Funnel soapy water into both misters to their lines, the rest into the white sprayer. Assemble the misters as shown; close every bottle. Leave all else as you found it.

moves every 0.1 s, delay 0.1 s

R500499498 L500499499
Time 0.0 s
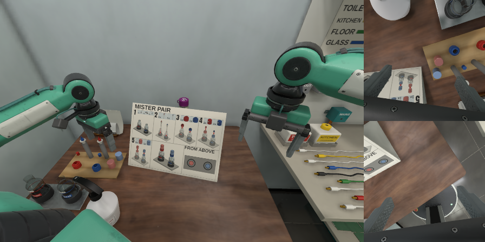C535 R557568323500600500588500452110e629526266 L428592350500600501412500548110e358565294 E530535

R500497498 L500496499
R501490499e499492501 L501490498e500490501
R501482499e500484501 L501482498e500482501
R501475498e499477501 L501475498e501476502
R500473498e499477501 L500472499e501477502
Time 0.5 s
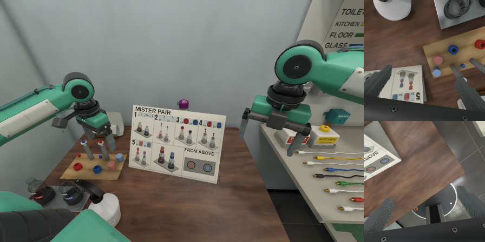C535 R557567323501600500588500452110e629527266 L428592350500600501412500548110e358566295 E530535

R500473499e499476501 L500472499e501476503
R500476499e499478501 L500476499e500476501
R501479499e500480501 L500479498e500478501
R501479498e500480501 L500478498e500478501
R500481498e500480501 L500480499e500478500
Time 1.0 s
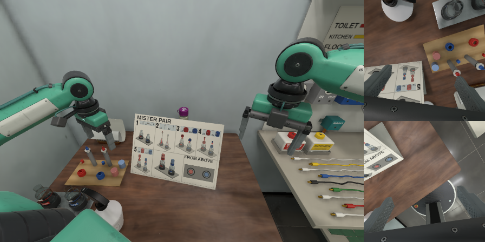C535 R557566323501600500588500452110e629526266 L428591349500600501412500548110e358566295 E530535

R500487498e500485501 L501487499e500481499
hold
hold
L500499499
hold
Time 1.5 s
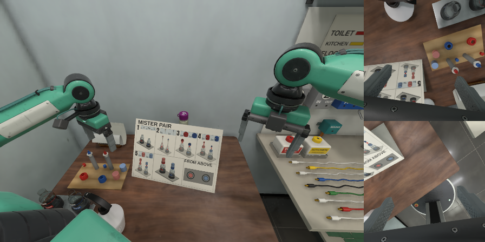C535 R557568323501600500588500452110e629526266 L428592350500600501412500548110e358565294 E530535

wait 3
L501499498
L502499498
L502500499500500499500
L503500499e502503503
L503500499500500499500e502504503
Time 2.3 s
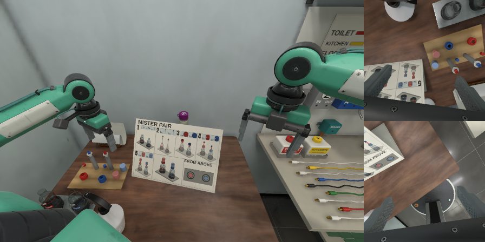C535 R557568323501600500588500452110e629526266 L428592350501600501412501548110e358565295 E530535

L504500499500500499500e502504504
L504502498499499499500e502504504
L505501499499499498500e502504504
L506501499499500498500e502503504
L506501499499500498500e503504505
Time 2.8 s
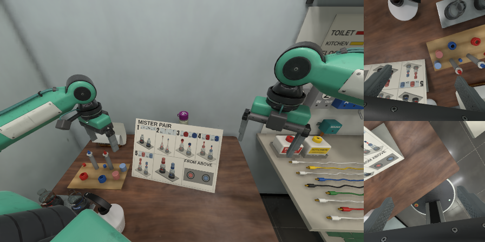C535 R557568323501600500588500452110e629526266 L430593350503600500412503547110e359568296 E530535

L507501499499500498500e503505505
L508502499499500498500e503506506
L508502499500500498500e503505505
L509501499499500498500e504505507
L510501500499500498500e504505508
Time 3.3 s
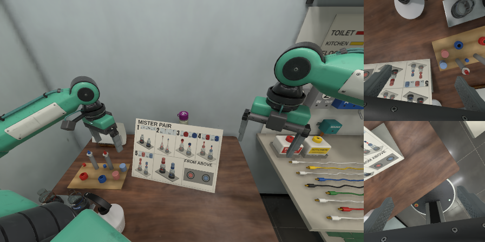C535 R557568323501600500588499452110e629526266 L434595350507600498412507547110e360571298 E530535

L510501500499500498500e504504508
L511501500499500498500e504505508
L512500500499501498500e506506510
L512501499499501497500e505505508
L513500499e505503509
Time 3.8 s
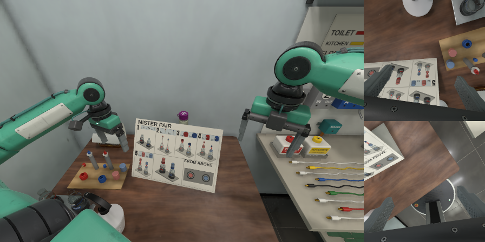C535 R557568323501600500588500452110e629526266 L439596351511599496413511547110e363574303 E530535

L513500500499501498500e507504511
L514499500e507503512
L514499500499501498500e507502511
L514498500e506500511
L514497500500501499500e507500512
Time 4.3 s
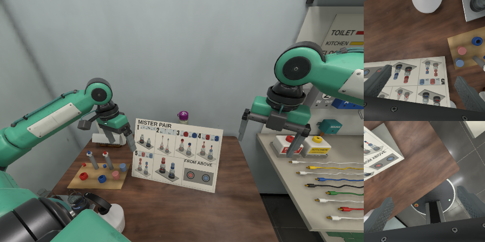C535 R557568323501600500588499452110e629526266 L446597352514599494414515548110e366576308 E530535

L514497500500502499500e507501512
L514497500e509499513
L513497500499501499500e508498512
L513496500500501499500e508497512
L513495500500501500500e508495513
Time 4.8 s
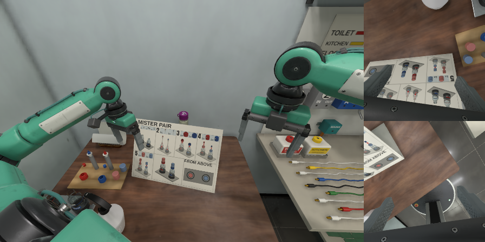C535 R557568323501600500588499452110e629526266 L453596352515599492415517550110e370576314 E530535

L513495499500501500500e509496513
L512494500500501500500e510496513
L511495500501502501500e507496511
L510494500e509494512
L510494500501501501500e508494511
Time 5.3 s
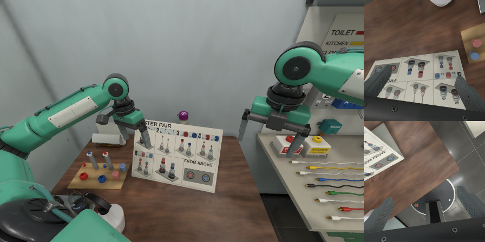C535 R557568323501600500588499452110e629526266 L459594353515599492416517552110e374573320 E530535

L509494500501500501500e509493511
L509493500501500501500e507491510
L508493500501500502500e507491510
L506493500501500502500e507491509
L505494500501500502500e507491508
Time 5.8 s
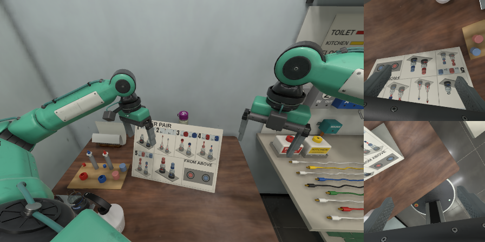C535 R557567323501600500588499452110e629525266 L464591354512599493416514553110e377568325 E530535

L505494500501500502500e505491507
L505493501502500502500e505489507
L504493501502499502500e504490506
L503493500501499502500e503491505
L502494500501499502500e503489504
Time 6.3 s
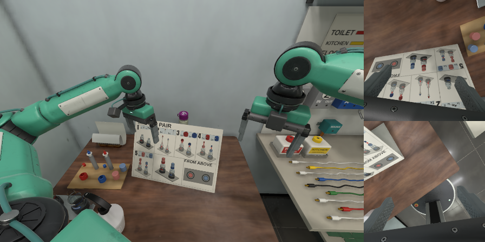C535 R557567323501600500588499452110e629525266 L466588355508600496415509552110e379563328 E530535

L501494500501499502500e503491504
L501494501502499502500e503491504
L501495501502499502500e504492504
L501494500e503491503
L500495500501499501500e501492502
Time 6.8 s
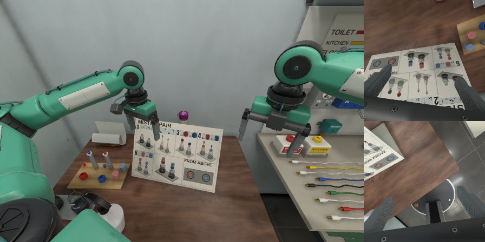C535 R557567323501600500588499452110e629525266 L467585356505600498414505551110e380558330 E530535

Re499501501 L499495500501498502500e502492502
L499495500e502492501
L500495500501499501500e502493501
L500496500501499501500e501495501
L500497499501499501500e501496501
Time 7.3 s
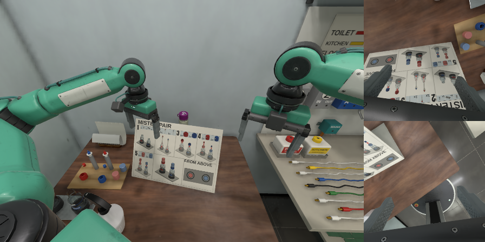C535 R557568323501600500588500452110e629525266 L466584357502600499413502549110e380554330 E530535

L500497499e501497501
L499497499501499501500e502496501
L499497499e501497501
L500498499e501499501
Le501499501
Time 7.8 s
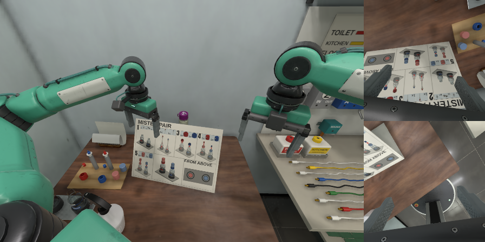C535 R557568323501600500588500452110e629525266 L466583357501600500412500548110e380552330 E530535

hold
hold
hold
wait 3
L501497498
L501497497
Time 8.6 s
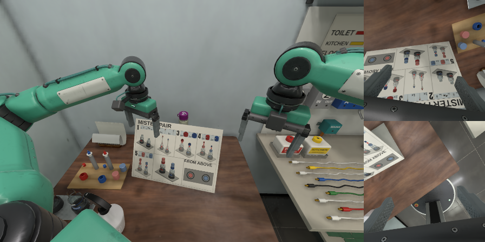C535 R557568323501600500588500452110e629525266 L466583357501600500412500548110e380551330 E530535

hold
L500499498
hold
hold
B501504500
B503515500
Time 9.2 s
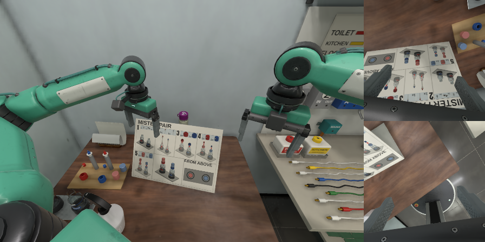C535 R557568323501600500588500452110e629525266 L466582357501600500412500548110e380551330 E530535

B506528499
B509541499
B512551499
B513558499
B514561499
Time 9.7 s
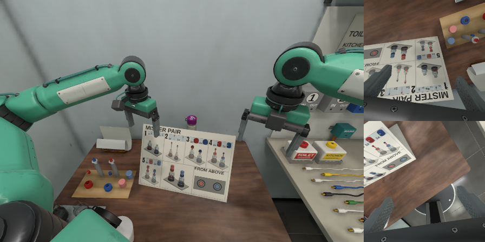C535 R557568323500600500588500452110e631525264 L466582357501600501412500548110e382551328 E530535

B514563499
B513559499
B512554499
B510546499
B508535499
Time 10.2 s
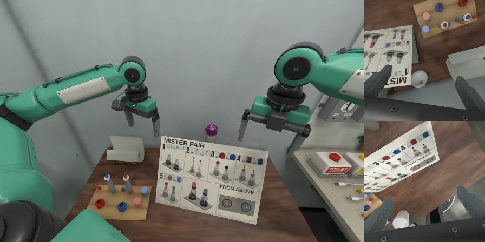C535 R557568323501600500588499452110e631525264 L466583357501600500412501548110e383551328 E530535

B505521500
hold
hold
hold
hold
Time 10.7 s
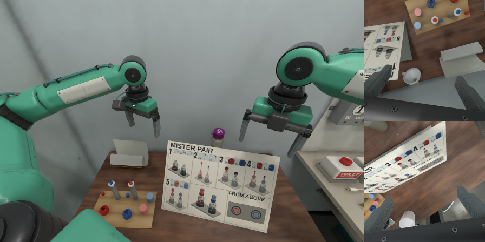C535 R557568323500600500588500452110e629525265 L467582357501600501412500548110e380551330 E530535

hold
R498500501
hold
hold
hold
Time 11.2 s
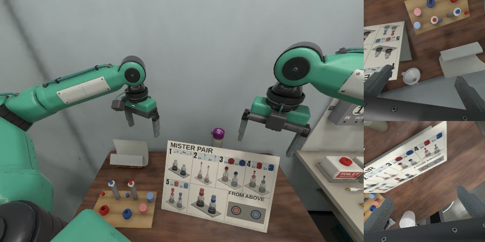C535 R557568323501600500588499452110e629525266 L466582357501600500412501548110e380551330 E530535

hold
L502501501500499500500
L516509509499494500500
L532517518498488499500
L541522523498485499500
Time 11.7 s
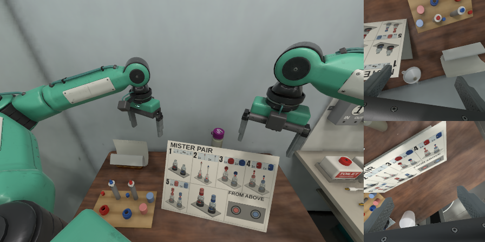C535 R557568323501600500588499452110e629525266 L471585360501600499410501543110e383551332 E530535

L541523524498484499500
L540523524498484499500
L540522523499484499500e536505522
L540522523499484499500e539505521
L540523523498484499500e539507519
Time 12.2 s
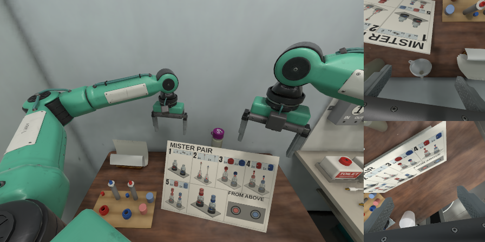C535 R557568323501600500588499452110e629525266 L491598373503600495401504515110e400555345 E530535

L539524523498484499500
L536525522499485499500
L525532515500490499500
L513538508
L504539506
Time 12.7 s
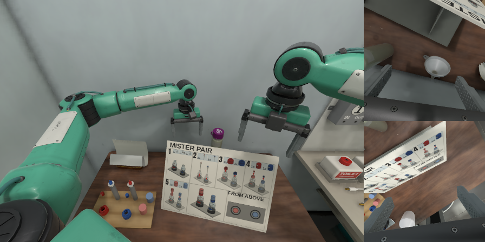C535 R557568323501600500588500452110e628525266 L507613384506600493400505492110e417560353 E530535

L502536506500500500500e507514501
L501532506e507511501
L501530506e507511501
L501530507
L501528506
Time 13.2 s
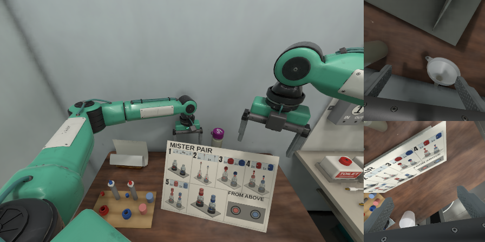C535 R557568323501600500588500452110e628525266 L508631388506600492400505492110e420566354 E530535

L500517503
L500506501
hold
hold
L489508500
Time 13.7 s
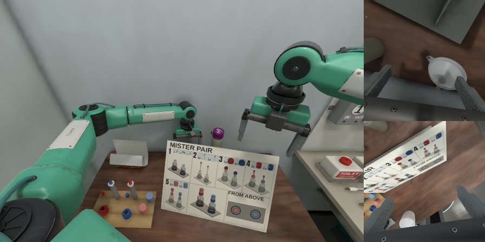C535 R557567323501600500588500452110e628525266 L508638390506600493400505492110e422570354 E530535

L478517502501501500500
L472523502501502501500
L474522502
L479525501500501501500
L485525500e496507497
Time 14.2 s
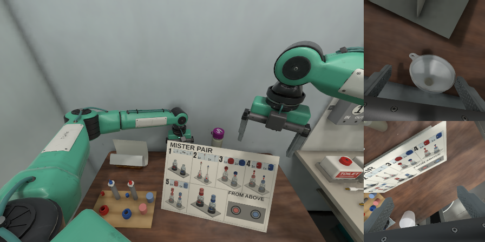C535 R557567323501600500588499452110e629525266 L497648391505600493400504494110e415573351 E530535

L493525498500501500500e502507499
L498521498
L501515498
L501506499
L501500499501500500500
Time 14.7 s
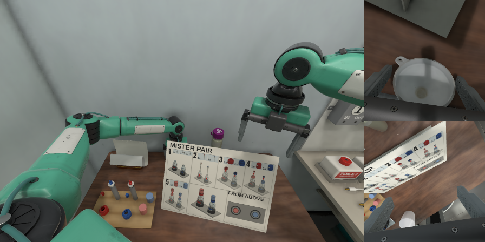C535 R557568323501600500588500452110e629525266 L494659391505600493400504495110e414577350 E530535

hold
L500498498500500500497
L500498499
L500499499500500500497
L500499499
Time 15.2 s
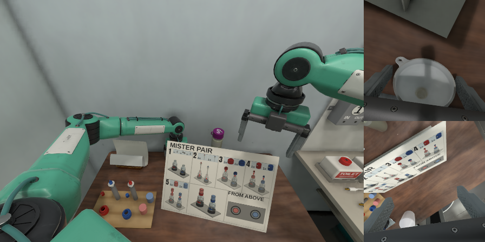C535 R557568323501600500588500452110e629525266 L494659391505600493400504495104e415577350 E530535

L500499499501500500497
hold
L500498498500500500497
hold
L501499499500500500497
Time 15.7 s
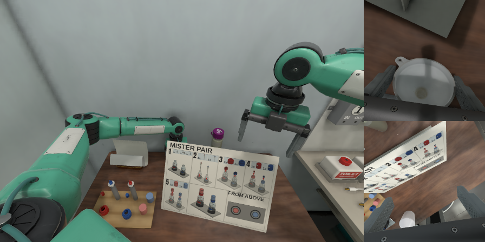C535 R557568323501600500588500452110e629525266 L494659390505600494400504495098e414577350 E530535

hold
L500499499500500500497
hold
L500498499500500501497
hold
